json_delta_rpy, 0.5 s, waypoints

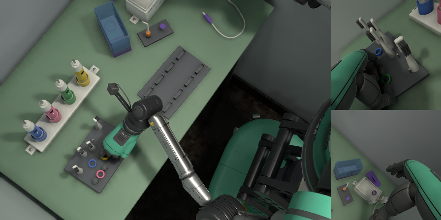R 574 -224 354, 0 0 -100, 100 0 0, 96, tips 15 -12 123, 21 106 124, 4 106 125, -13 107 122, -28 104 102. L 565 180 8, 12 -1 -99, -28 -96 -3, 11, tips 17 -27 106, 18 -63 107, 6 -43 72, -9 -40 64, -21 -39 58. Base. Camera 344 348 1309, 9 -24 -97, -91 -42 2

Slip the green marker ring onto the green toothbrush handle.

{"right": {"position": {"x": -0.3, "y": 0.2, "z": -0.4}, "rotation": {"roll": 0.1, "pitch": -0.1, "yaw": 0.0}}, "left": {"position": {"x": -10.1, "y": -0.7, "z": 40.4}, "rotation": {"roll": -0.2, "pitch": 0.1, "yaw": 0.1}, "grip": 0.07, "thumb": {"thumb_x": 0.0, "thumb_y": -2.8, "thumb_z": 0.4}, "index": {"index_x": -0.1, "index_y": 3.0, "index_z": 0.0}, "middle": {"middle_x": 0.0, "middle_y": 0.0, "middle_z": -4.0}, "ring": {"ring_x": -1.0, "ring_y": -0.9, "ring_z": -3.5}, "little": {"little_x": 0.1, "little_y": -1.0, "little_z": -2.7}}, "base": {"forward": -0.2, "left": 0.1, "turn_left": 0.0}}
